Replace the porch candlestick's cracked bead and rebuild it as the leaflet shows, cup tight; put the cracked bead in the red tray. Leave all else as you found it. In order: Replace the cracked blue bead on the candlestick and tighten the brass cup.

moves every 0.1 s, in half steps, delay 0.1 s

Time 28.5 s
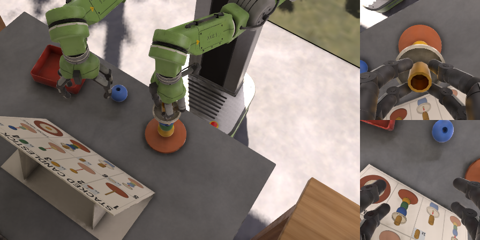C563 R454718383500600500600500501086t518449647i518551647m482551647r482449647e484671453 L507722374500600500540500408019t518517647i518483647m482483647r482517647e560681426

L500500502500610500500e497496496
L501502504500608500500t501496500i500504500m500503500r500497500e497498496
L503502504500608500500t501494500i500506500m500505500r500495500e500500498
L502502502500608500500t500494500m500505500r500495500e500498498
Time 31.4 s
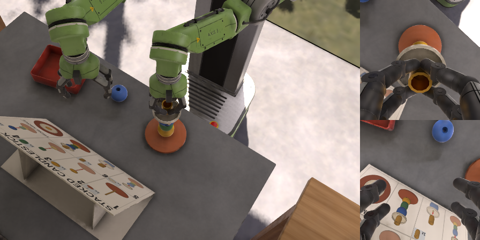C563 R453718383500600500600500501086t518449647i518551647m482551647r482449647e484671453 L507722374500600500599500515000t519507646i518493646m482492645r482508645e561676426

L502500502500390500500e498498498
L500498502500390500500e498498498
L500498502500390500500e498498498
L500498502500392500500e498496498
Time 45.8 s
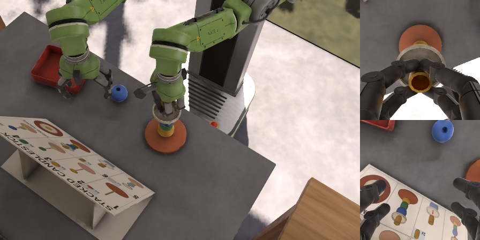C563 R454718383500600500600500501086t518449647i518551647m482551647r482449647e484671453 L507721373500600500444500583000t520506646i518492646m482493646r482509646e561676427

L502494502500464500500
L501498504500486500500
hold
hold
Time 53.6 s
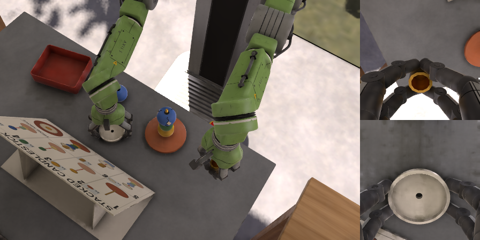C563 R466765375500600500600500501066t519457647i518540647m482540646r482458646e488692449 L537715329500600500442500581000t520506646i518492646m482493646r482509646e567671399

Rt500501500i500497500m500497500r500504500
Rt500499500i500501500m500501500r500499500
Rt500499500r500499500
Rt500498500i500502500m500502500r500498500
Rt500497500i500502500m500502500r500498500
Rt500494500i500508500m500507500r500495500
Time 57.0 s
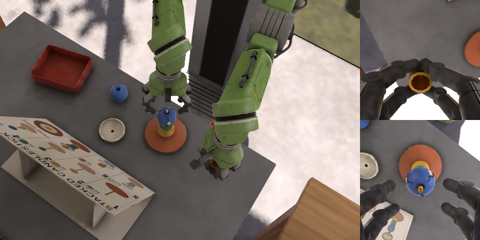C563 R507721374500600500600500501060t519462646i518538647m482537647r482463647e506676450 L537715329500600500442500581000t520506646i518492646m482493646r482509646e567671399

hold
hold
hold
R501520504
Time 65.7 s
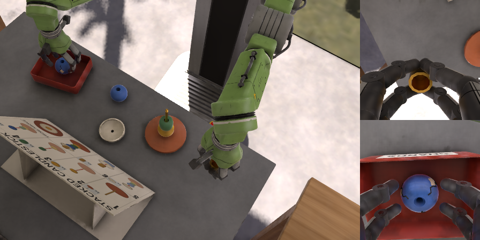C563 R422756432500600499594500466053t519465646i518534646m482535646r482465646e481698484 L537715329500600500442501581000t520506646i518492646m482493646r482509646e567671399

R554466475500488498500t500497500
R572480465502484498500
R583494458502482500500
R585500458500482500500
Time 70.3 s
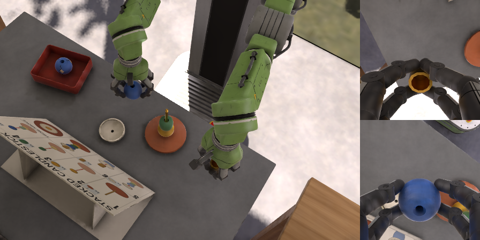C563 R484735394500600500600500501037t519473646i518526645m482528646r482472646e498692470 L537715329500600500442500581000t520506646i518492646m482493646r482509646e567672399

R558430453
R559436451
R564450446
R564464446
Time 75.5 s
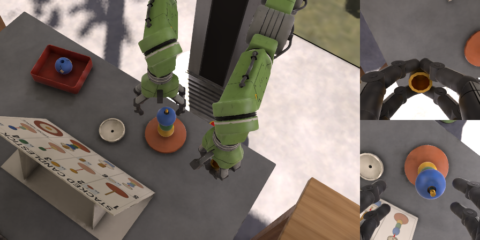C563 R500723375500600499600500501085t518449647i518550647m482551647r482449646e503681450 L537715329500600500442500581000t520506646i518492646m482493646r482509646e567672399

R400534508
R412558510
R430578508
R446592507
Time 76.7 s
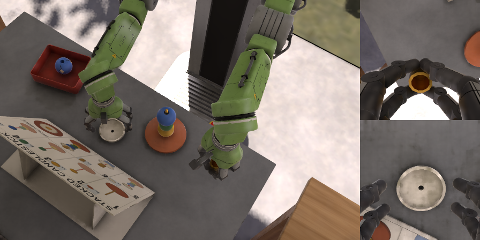C563 R465757377500600500600500501085t518449647i518551647m482551647r482449646e488694451 L537715329500600500442500581000t520506646i518492646m482493646r482509646e567672399

hold
hold
R502518500
R502534498t500504500i500497500m500497500r500503500
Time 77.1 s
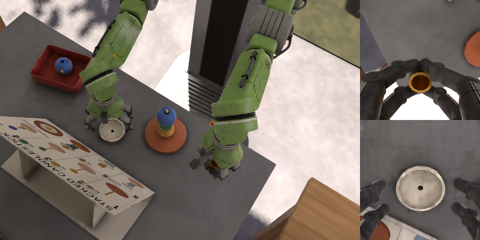C563 R465757377500600500600500501085t518449647i518551647m482551647r482449646e489694451 L537715329500600500442500581000t520506646i518492646m482493646r482509646e567672399

R502540498t500510500i500492500m500491500r500509500
R500534500t500513500i500488500m500488500r500513500
R500522502t500509500i500488500m500488500r500512500
Rt500495500i500495500m500495500r500505500
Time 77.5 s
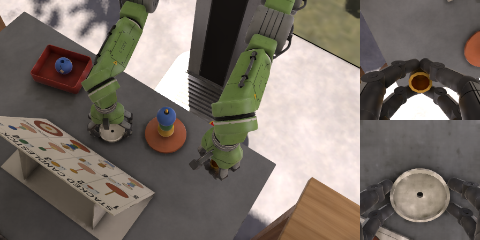C563 R466765376500600500600500501068t518459647i518543647m482543647r482458646e488695450 L537715329500600500442500581000t520506646i518492646m482493646r482509646e567672399

R501502504t500494500
Rt500499499i500493499m500492499r500508499
Rt500506499i500487498m500486498r500515498
Rt500508499i500486498m500485498r500516498
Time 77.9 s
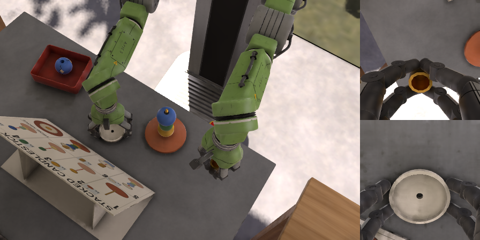C563 R466765376500600500600500501069t518455647i518541646m482541646r482458646e489695450 L537715329500600500442500581000t520506646i518492646m482493646r482509646e567672399

Rt500505500
Rm500487499
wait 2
R498490502
R500476502
R506450501
R517430503
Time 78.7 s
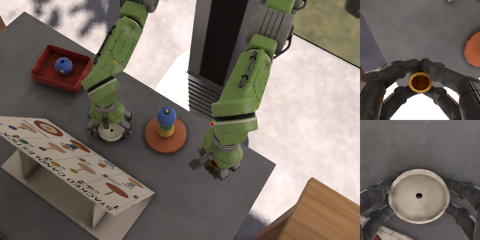C563 R465762376500600500600500501066t518457647i518539646m482540646r482458646e489695450 L537715329500600500442500581000t520506646i518492646m482493646r482509646e567672399

R527412501
R533408501
R537406501
R541406500
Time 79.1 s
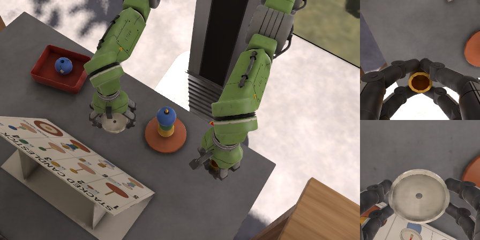C563 R470746376500600499600500501066t518457647i518539646m482540646r482458646e491691451 L537715329500600500442500581000t520506646i518492646m482493646r482509646e567671399

R549414500
R561422500
R577438498
R589454498
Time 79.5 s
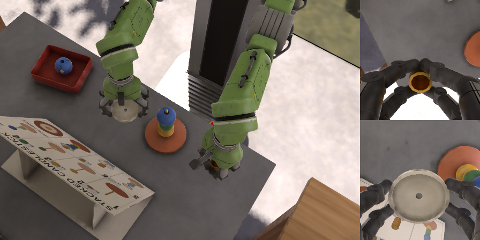C563 R481727375500600499600500501066t518457647i518539646m482540646r482458646e495684450 L537715329500600500442500581000t520506646i518492646m482493646r482509646e567671399

R594474499
R592488499
R576498501
R555500501
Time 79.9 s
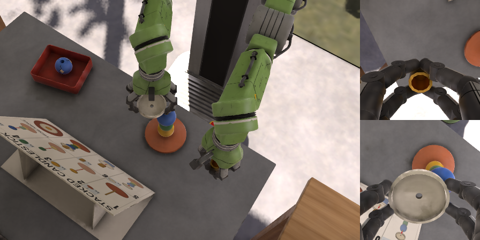C563 R500721374500600500600500501066t518457647i518539646m482540646r482458646e503681449 L537715329500600500442500581000t520506646i518492646m482493646r482509646e567672399

R529500502i500488499
hold
hold
hold
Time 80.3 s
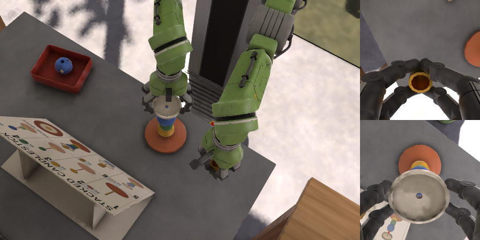C563 R507721374500600500600500501066t518457647i518539646m482540646r482458646e507681449 L537715329500600500442500581000t520506646i518492646m482493646r482509646e567671399

hold
R501510504
R501518504
R501520504
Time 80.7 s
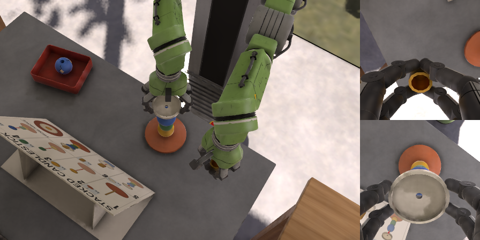C563 R507721374500600500600500501066t518457647i518539646m482540646r482458646e506682449 L537715329500600500442500581000t520506646i518492646m482493646r482509646e567671399

R500516502
R500510502
hold
hold
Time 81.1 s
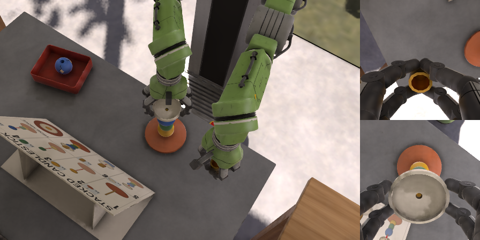C563 R508725374500600500600500501066t518457647i518539646m482540646r482458646e507684449 L537715329500600500442500581000t520506646i518492646m482493646r482509646e567672399

R499500504
R499502504
R499512504
R499522504
R498518502
hold
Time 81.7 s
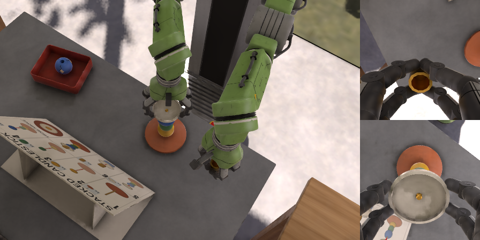C563 R507727374500600500600500501066t518457647i518539646m482540646r482458646e506685449 L537715329500600500442500581000t520506646i518492646m482493646r482509646e567672399

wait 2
R501502504t500502500i500494500m500494500r500508500
Rt500501500i500500501m500499500r500501500
Rt500499500i500501500m500501500r500499500
Rt500498500i500501500m500502500r500499500
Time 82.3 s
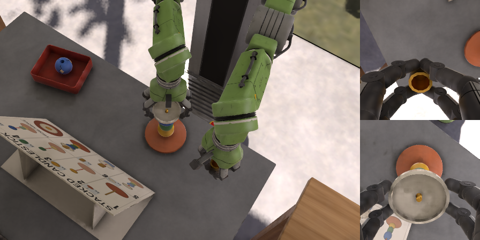C563 R507728374500600500600500501067t518457647i518540647m482541646r482456646e507686449 L537715329500600500442500581000t520506646i518492646m482493646r482509646e567672399

Rt500497500i500502499m500502500r500498500
Rt500497500i500503500m500503500r500498500
Rt500495500i500508500m500507500r500494500
Rt500497500r500495500
Rr500497500
hold
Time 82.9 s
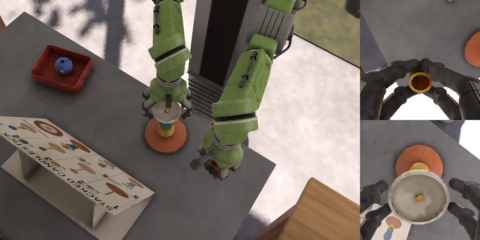C563 R508728374500600500600500501080t518451647i518547647m482547647r482451646e507686449 L537715329500600500442500581000t520506646i518492646m482493646r482509646e567672399

Rr500501500
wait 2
R499488504
R495476503 L497500507
R475466507 L488500521500498500500
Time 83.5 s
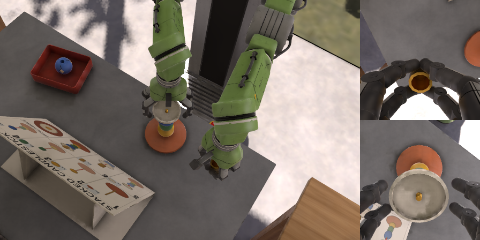C563 R507726374500600500600500501081t518451647i518549647m482549646r482451646e507685449 L537715329500600500442500581000t520506646i518492646m482493646r482509646e567672399

R449464512 L476500540500494500500
R424472518 L460500561500490500500
R406484519 L449502578500488500500
R398492519 L442504585500488500500
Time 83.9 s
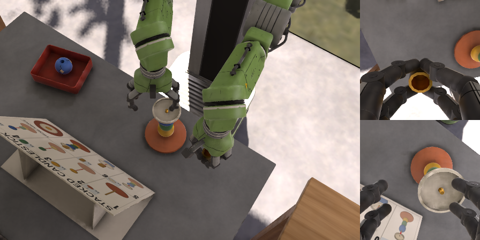C563 R496720376500600499600500501081t518451647i518549647m482549646r482451646e502681450 L531715338500600499438500578000t520506646i518492646m482493646r482509646e566672404

R398496519 L442504587502488500500
R400498519 L442504587502486500500
R400500519 L442504587502486500500
R404500518 L444506585502488500500
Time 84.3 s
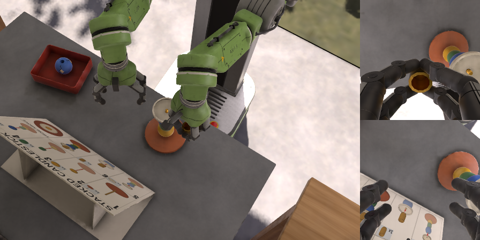C563 R474719380501600500600499501082t518451647i518549647m482549646r482451646e493679452 L519716356500600499430501572000t520506646i518492646m482493646r482509646e563673416

R408500519e459480500 L447506582502488500500e490496520
R424500516 L457504568502488502500
R445500511 L468502552500492502500
R473502508 L484502530
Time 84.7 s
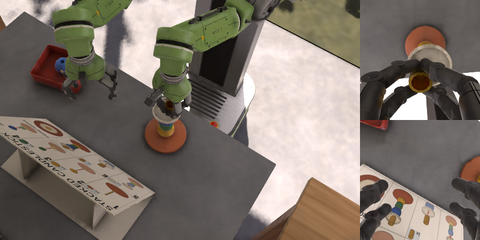C563 R456719383501600500600499501082t518451647i518549647m482549646r482451646e485676452 L509717372500600499425500566000t520506646i518492646m482493646r482509646e562673425

R493500504
hold
hold
hold
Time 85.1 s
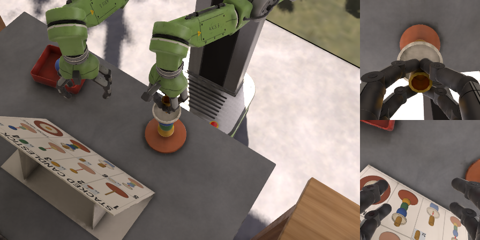C563 R453719383500600500600500501082t518451647i518549647m482549646r482451646e483676452 L507717374500600500424500565000t520506646i518492646m482493646r482509646e561673427

hold
hold
R502500502
hold
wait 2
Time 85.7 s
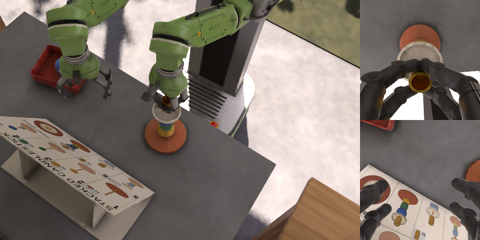C563 R453719383500600500600500501082t518451647i518549647m482549646r482451646e483676452 L507717374500600500424500565000t520506646i518492646m482493646r482509646e561673426

L502508502
L502516500
L502520500
L500518502
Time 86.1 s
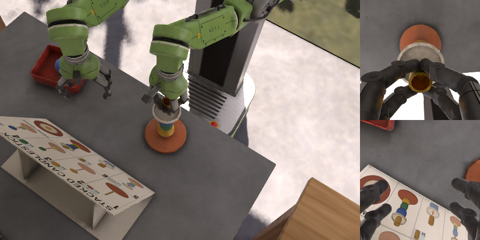C563 R453719383500600500600500501082t518451647i518549647m482549646r482451646e483676452 L507719373500600500424500565000t520506646i518492646m482493646r482509646e561674426

hold
L503504504
hold
hold
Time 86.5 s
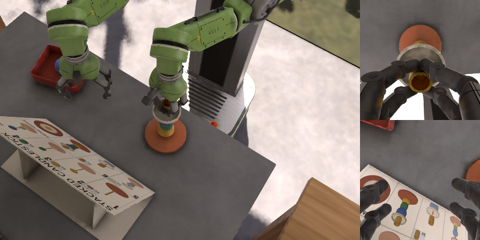C563 R453719383500600500600500501082t518451647i518549647m482549646r482451646e483676452 L507721374500600500424500565000t520506646i518492646m482493646r482509646e562675427

L500504502
L500508502500506500500
L500506502500546500500
L502502502500588500500
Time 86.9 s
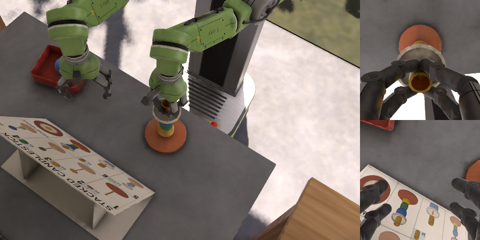C563 R453719383500600500600500501082t518451647i518549647m482549646r482451646e483676452 L507721374500600500428500569000t520506646i518492646m482493646r482509646e562676427

Re497496496 L502502502500608500500e492524491
L502502502500612500500
L502502502500614500500e495508497
L502502502500614500500
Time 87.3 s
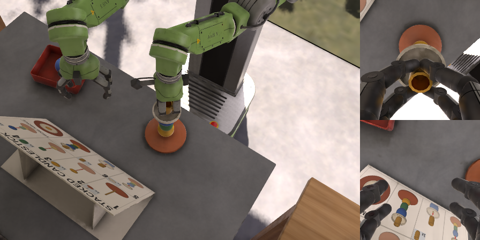C563 R453719383500600500600500501082t518451647i518549647m482549646r482451646e483676452 L507721373500600500498500600000t520506645i518492646m482493646r482509646e561680426

L502502502500614500500e497498495
L502502502500614500500e497494495
L502502502500614500500e497494496
L502502502500614500500e497498496
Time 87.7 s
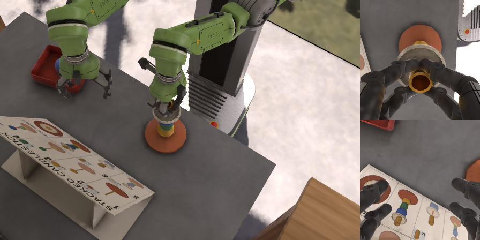C563 R453718383500600500600500501082t518451647i518549647m482549646r482451646e483676452 L507721373500600500572500569000t520506645i518492646m482493646r482509646e561680426

L502502502500614500500e497498495
L504502501500614500500e497498496
L504502501500614500500e497498496
L504502501500614500500e497498496
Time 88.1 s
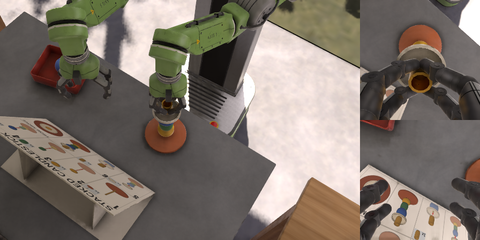C563 R453719383500600500600500501082t518451647i518549647m482549646r482451646e483676452 L507721374500600500600500492000t520506645i518492646m482493646r482509646e561680426

L504502501500614500500e497498496
L504502501500614500500e497498496
L504502501498614500500e497498496
L502502502498614500500e497500496
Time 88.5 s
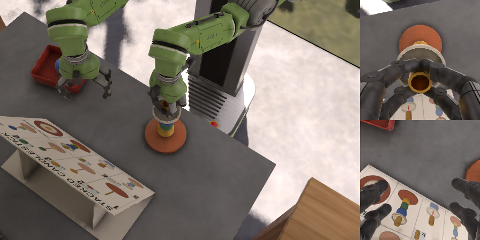C563 R453719383500600500600500501082t518451647i518549647m482549646r482451646e483676452 L507721374500600501561501421000t520506645i518492646m482493646r482509646e560680425

L502502502500612500500e497498496
L504502499500614500500e497496495
R502502502 L504502499500614500500e499496496
L502502502498614500500e499498496
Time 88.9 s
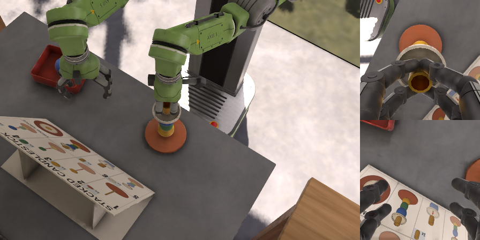C563 R453718383500600500600500501082t518451647i518549647m482549646r482451646e483676452 L507721374500600501483501401000t520506645i518492646m482493646r482509646e560680425

L502502502498614500500e497500496
L502502500500614500500e497500496
L502502500500614500500
L502500502500614500500
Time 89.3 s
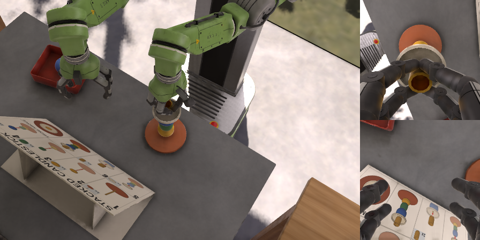C563 R454719383500600500600500501082t518451647i518549647m482549646r482451646e483676452 L507722374500600500416500446000t520506645i518492646m482493646r482509646e560681426

L502500502500614500500
L502502500500606502500i500511495m500510495
L502502502500568502500t499498498i500506497m500505497r500494497
L502502502500526500500t499505500i500498499m500497499r500502499
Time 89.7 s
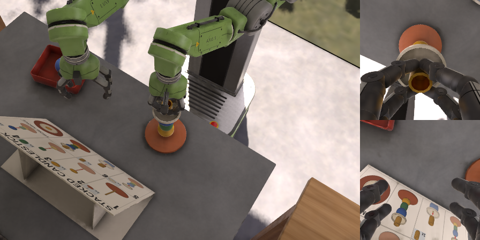C563 R454719383500600500600500501082t518451647i518549647m482549646r482451646e483676452 L507722374500600500402500520000t520506645i518492646m482493646r482509646e560684425

Lt499510501i500492501m500490501r500507501
Lt499510501i500490501m500489501r500508501
Lt499509502i500491502m500490502r500507502
Lt499504501i500496501m500495501r500504501
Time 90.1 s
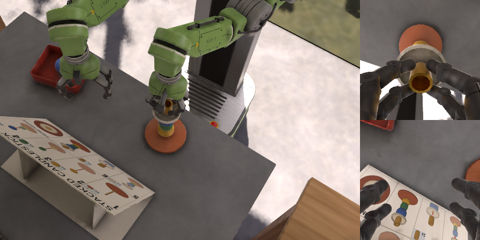C563 R454719383500600500600500501082t518451647i518549647m482549646r482451646e483676452 L507722374500600500403500525015t519516646i518485646m482485646r482516646e560685425

Lt500501500i500499500m500499500r500501500
L500500502500492500500t500499500m500501500
L500500502500456500500r500499500
L500500502498416500500t500499500
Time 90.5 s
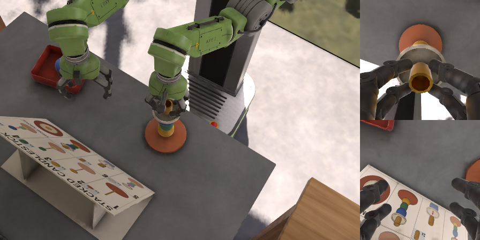C563 R454719383500600500600500501082t518451647i518549647m482549646r482451646e483676452 L507722373500600500402500520019t518518647i518483647m482482647r482517647e559685425

L502502502498394500500
L502502502500390500500
L502502502500392500500
L500500502500392500500
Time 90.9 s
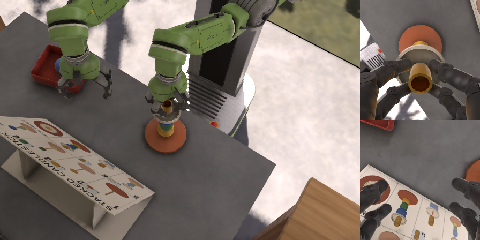C563 R454719383500600500600500501082t518451647i518549647m482549646r482451646e483676452 L507722373500600500415500447018t518517647i518483647m482483647r482517647e560681426

L500500502500392500500
L500500502500392500500
L502500502500392500500e500490498
L502500502498390500500e497502496
